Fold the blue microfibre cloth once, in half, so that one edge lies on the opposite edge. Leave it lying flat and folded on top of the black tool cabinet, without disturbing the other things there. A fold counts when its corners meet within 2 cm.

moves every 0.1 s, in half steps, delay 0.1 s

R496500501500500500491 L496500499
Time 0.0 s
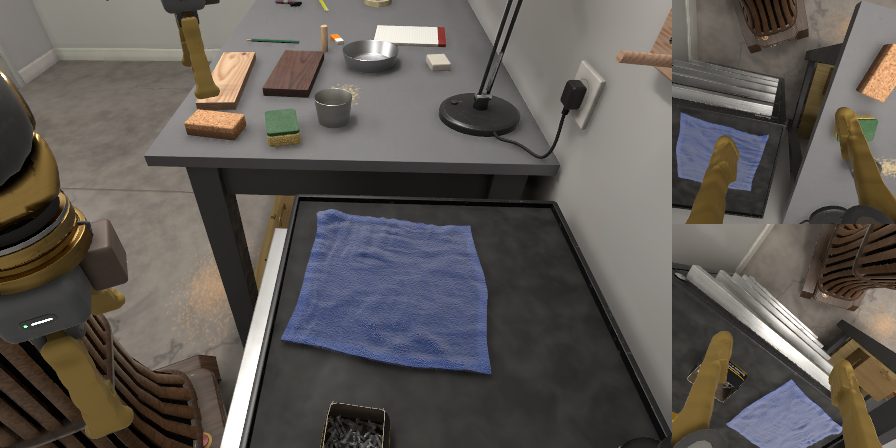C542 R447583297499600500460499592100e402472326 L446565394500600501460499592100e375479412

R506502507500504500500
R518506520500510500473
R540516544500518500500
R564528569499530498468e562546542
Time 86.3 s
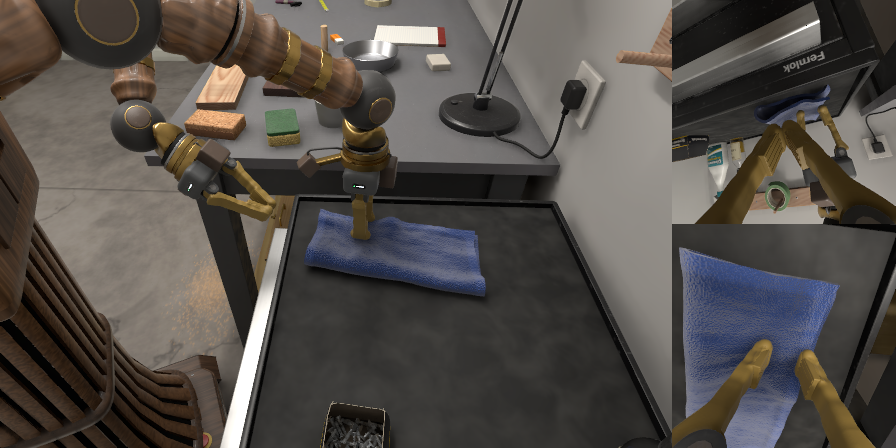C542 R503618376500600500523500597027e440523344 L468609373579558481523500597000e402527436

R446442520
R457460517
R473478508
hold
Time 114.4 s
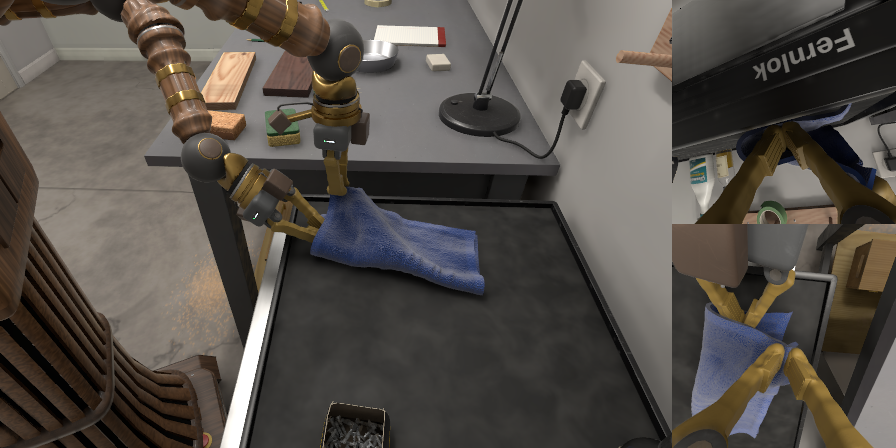C542 R494607384500600500523500597003e434515347 L490621371580557481523500597000e407542428

R489500470 L494500500
R490500474 L492496500
R492500481 L482490503500500500500e500498500
R495500489 L469486507
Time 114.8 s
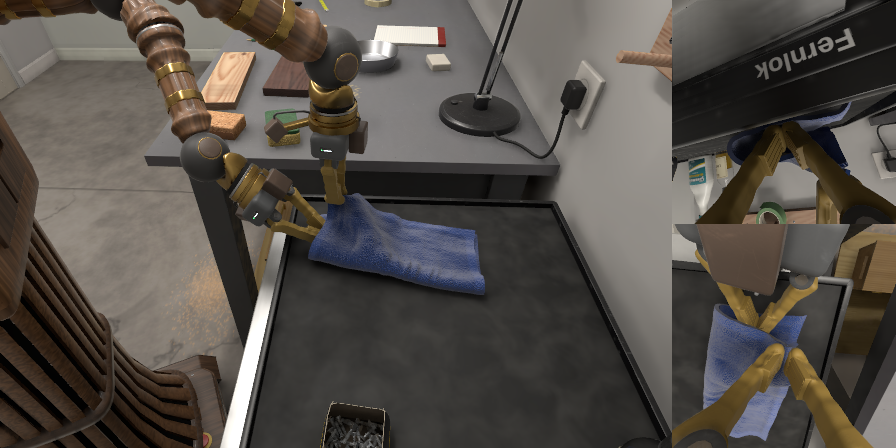C542 R493608380500600500523500597003e434511345 L490620371580558482522500597000e407542428

R492502494 L449480511
R491504498 L435474513
R489508499 L423466514
R488514501 L418464512
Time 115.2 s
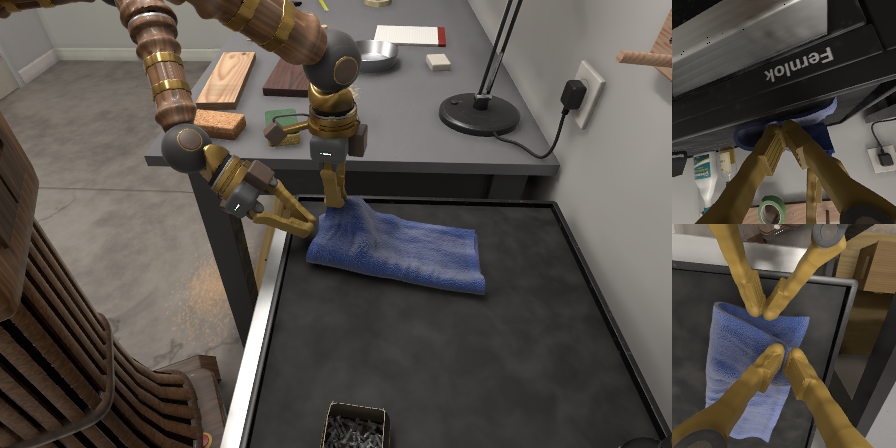C542 R493609379500600500523500597003e434511345 L480616374580557482523500597000e405536434

R486522502 L417464508
R484526503502500499500 L421468502
R484528503 L433474499e489480520
R484528501 L445480497
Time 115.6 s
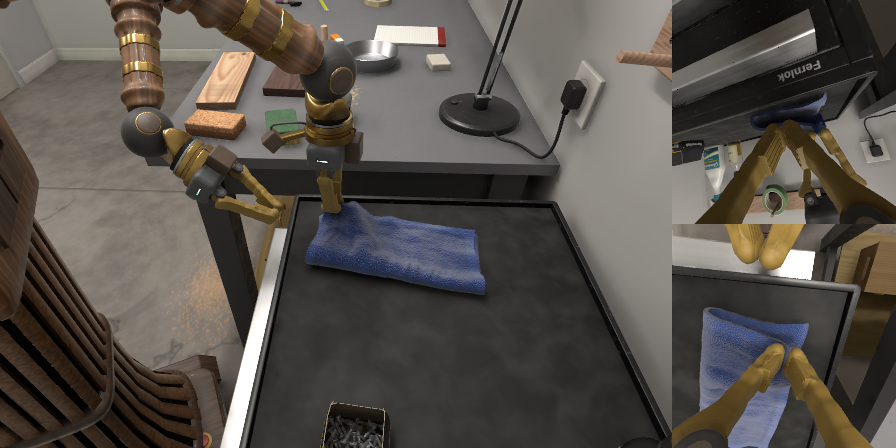C542 R491613380500600500523500597003e434513346 L467611375580557481523500597000e402531439

R487522500 L462486497
R489516499 L474492497
L485496498
hold
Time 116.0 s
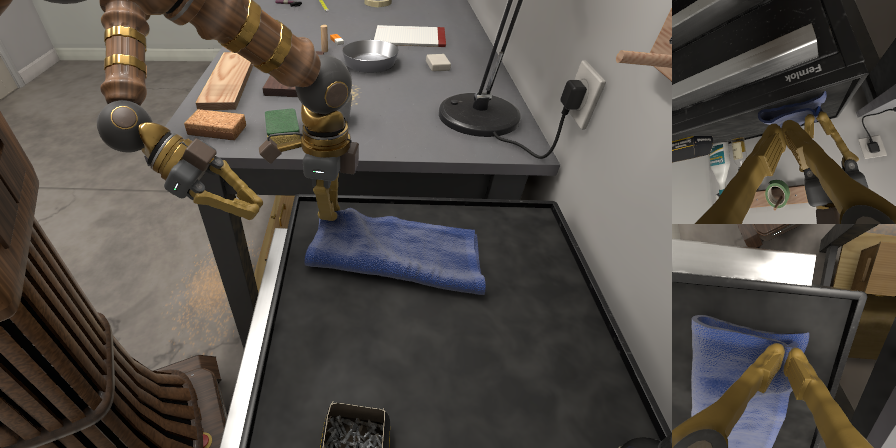C542 R490617380500600500523500597003e434514347 L463609375580558482522500597000e401529440

hold
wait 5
R496500501
R495500504501500502510
R496502507501500502507
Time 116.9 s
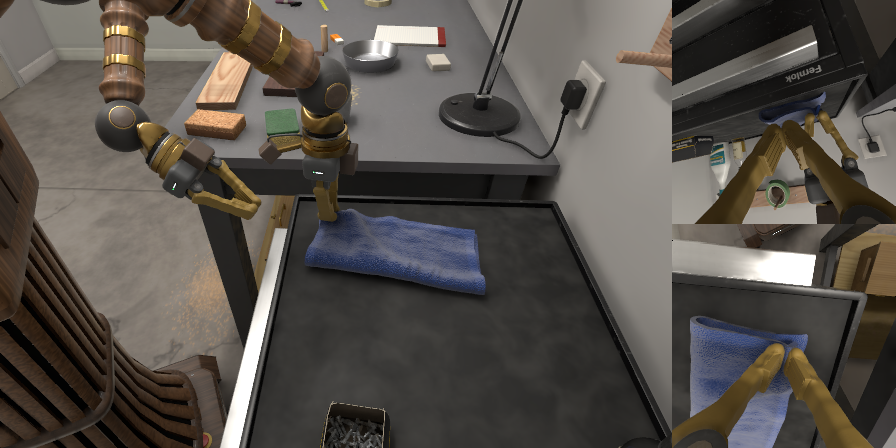C542 R490617381500600500523500597007e434515347 L462609375580558482522500597000e401529440

R497500509500500500515
R498498513
R498496513500500500518
R498490513
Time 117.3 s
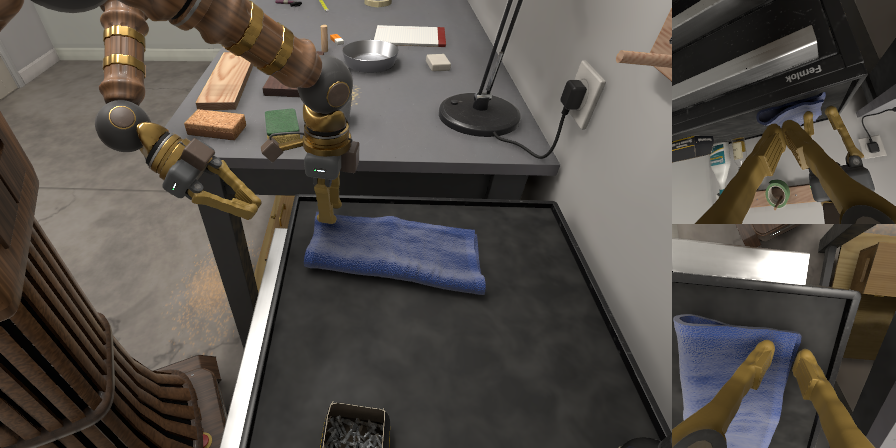C542 R491617383500600500523500597030e434517348 L462609375580558482522500597000e401529440

R497484509
R497472503
R495462497
R495454491
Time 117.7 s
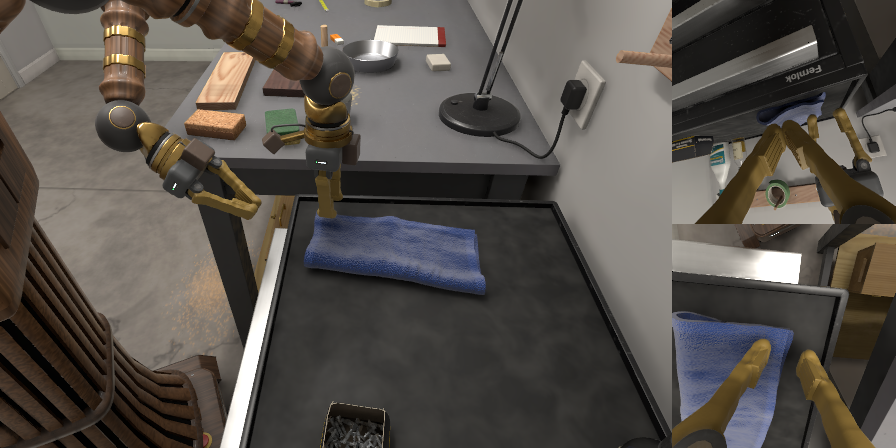C542 R491613384499600500523500597030e434516348 L462609375580558482522500597000e401529440

R494454485500500500503
R494466487
R493480492
hold
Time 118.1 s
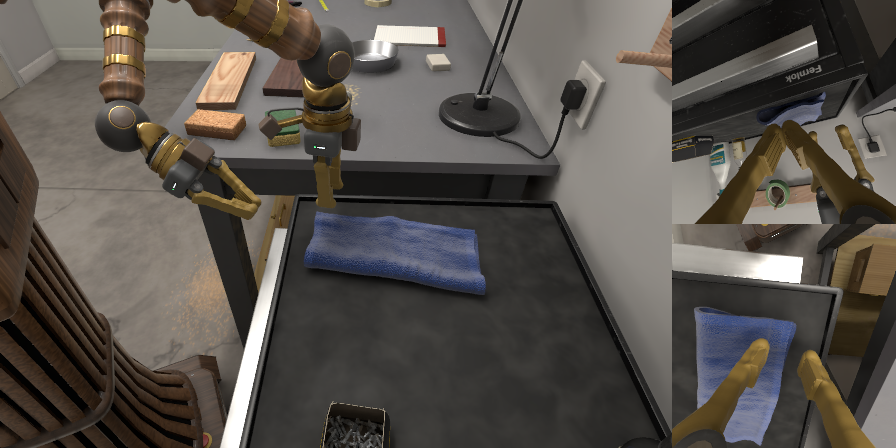C542 R491608383500600500523500597033e433511347 L462609375580557482522500597000e401529440

hold
R495498497
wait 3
R507496496503500495497
R521494492503500491491
R548492486506498479500
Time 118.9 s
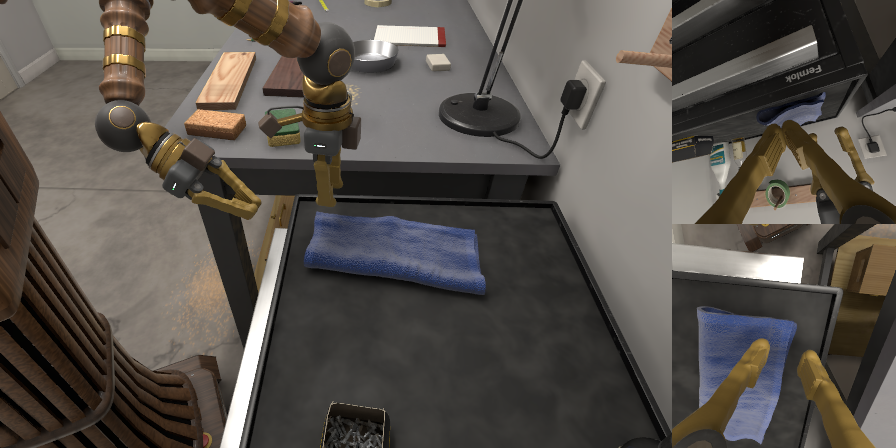C542 R492607383501600500523499597026e433511346 L462609375580558482522500597000e401529440

R572490481510494472493
R593492477515494464500
R603494474515492460493
R607500473515494458500
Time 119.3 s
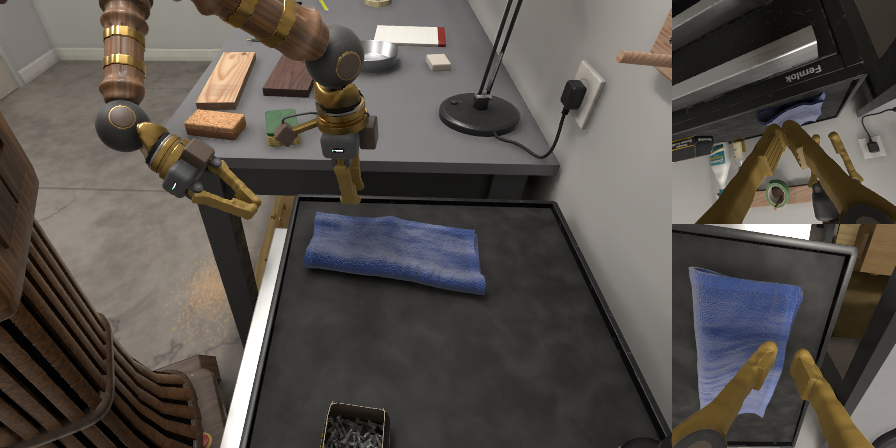C542 R505606380516598507519490598013e436511343 L462609375580557482522500597000e401529440

R607504473516492456497
R606510471516494456500
R606516471516492456495
R604522471517494458500
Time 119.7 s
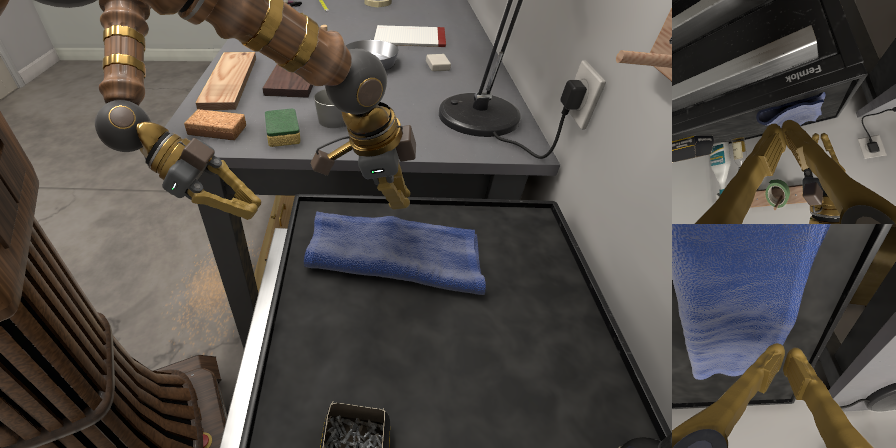C542 R523608376539591516512478597000e441516337 L462609375580558482522500597000e401529440

R598528473515492458500
R582532476514494463500
R565532479511494467500
R542526486510496476500
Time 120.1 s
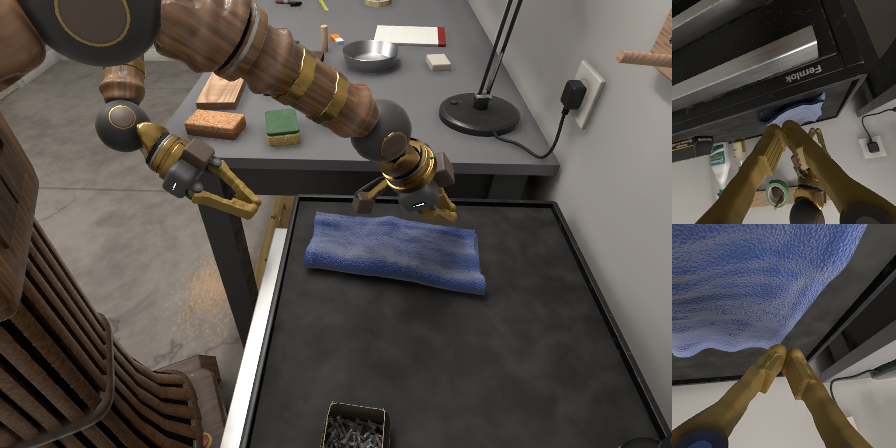C542 R540613372557578525501469595000e448526331 L462609375580558482522500597000e401529440

R524522489506498484500
R508520493503500491500
R500524494
R496520495
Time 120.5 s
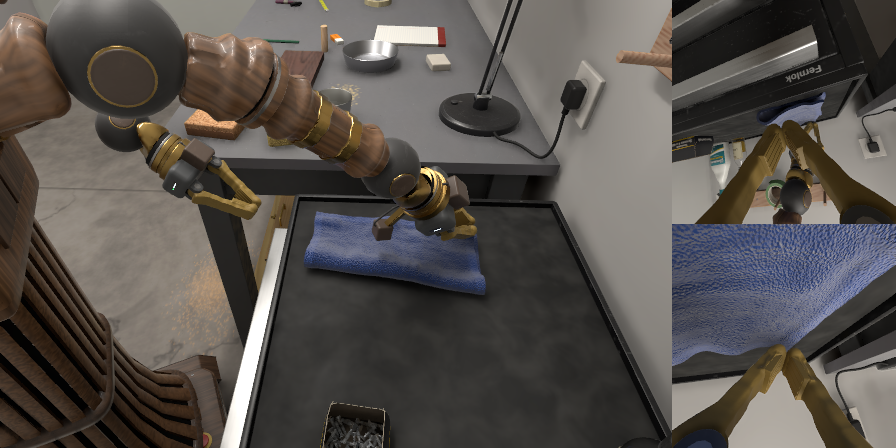C542 R545617371563572528497466594000e450532329 L462609375580558482522500597000e401529440

R498516494
R498508494
R498504492
R497504490
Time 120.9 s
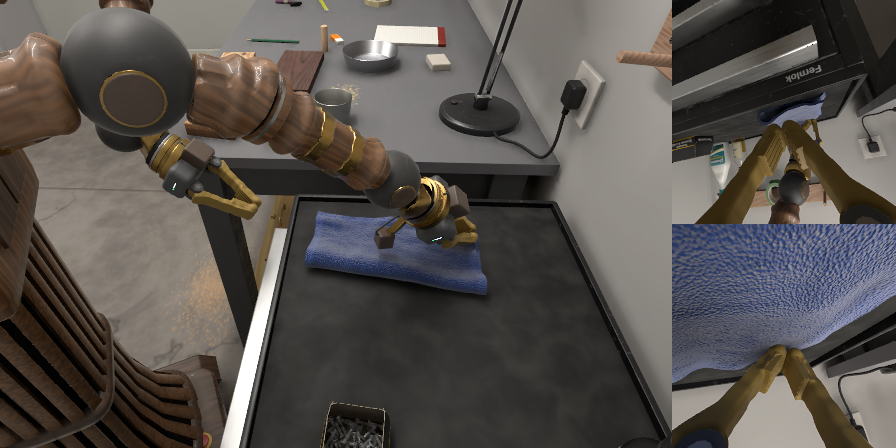C542 R546620371564572528497465594000e451535329 L462609375580557482522500597000e401529440

R495504491499500502500
R493500492
R489494493
R488480493500500500500
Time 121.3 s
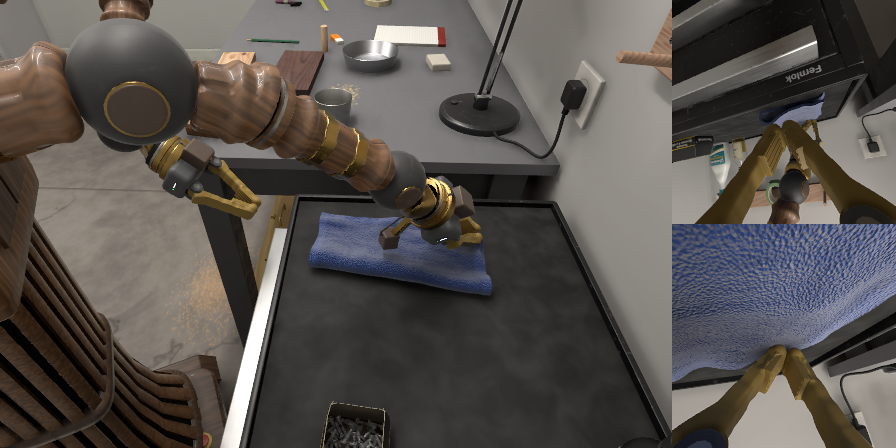C542 R548620370563572528497466594000e451536329 L462609375580558482522500597000e401529440

R482462497
R468446499
R454440501
R458454500
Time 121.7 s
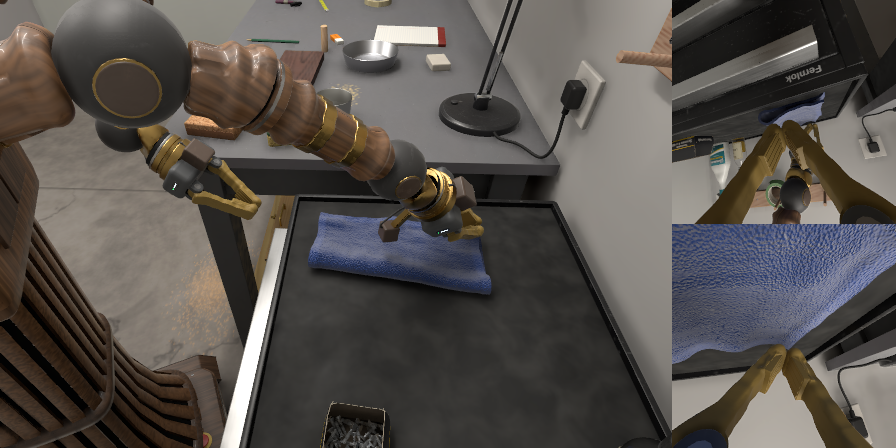C542 R545613370564572529497465594000e449527329 L462609375580558482522500597000e401529440

R474472497
R489490497
hold
hold
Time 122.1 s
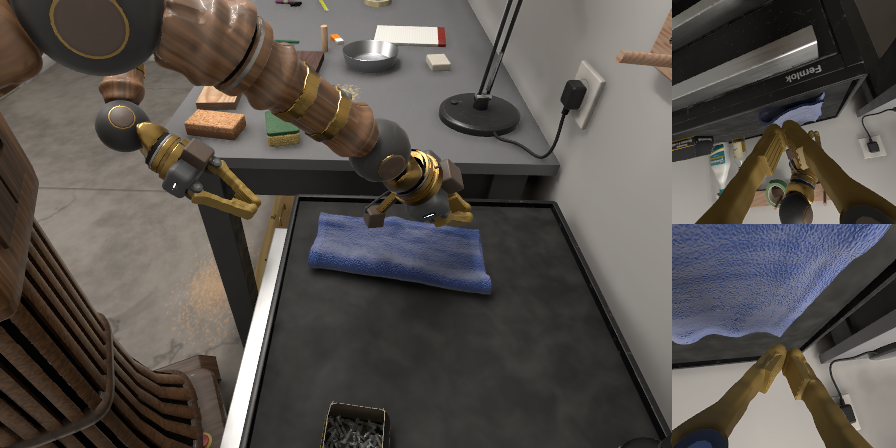C542 R542609371563572528497465594000e448522329 L462609375580558482522500597000e401529440

R493496498
R489492497499500502510 L495492497501500502510
R483482499498502507500 L489484499502500506500
R466464499494504514531 L480466504504500513531
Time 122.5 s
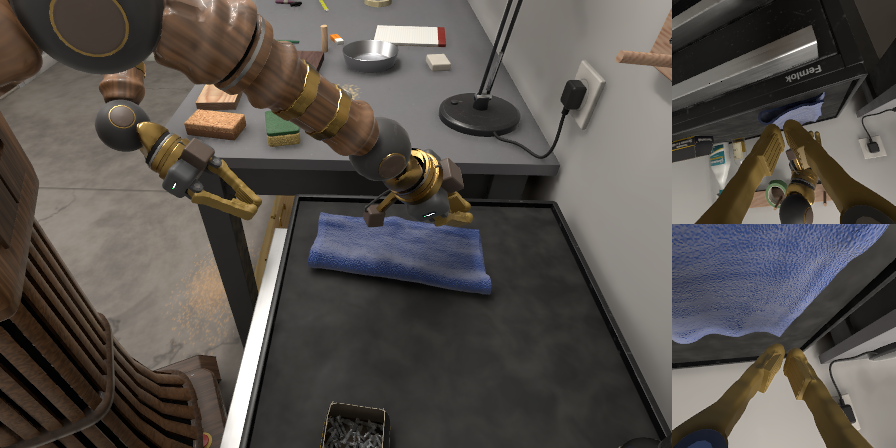C542 R541608371562573528498466594010e447521329 L462608375579558482522500597010e401528440

R447446503488506524500 L467448508504500522500
R428432503485508534539 L458432514506500527539
R414430505482510539500 L449426519508500533500
R401434504481510541540 L445426525508500535540e440372482
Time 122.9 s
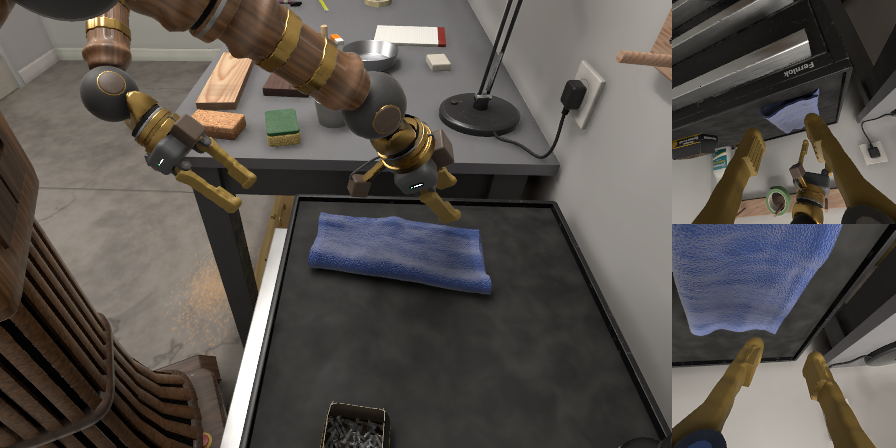C542 R532599371551584520507473596059e441510334 L456599377570569484523500597059e396512440

R395440506480510544525 L442426530508500535525
R391444505480510544531 L437430533508500535531
R391450505481510543500 L435434536508500535500
R395456506482510539500 L439440535507500531500
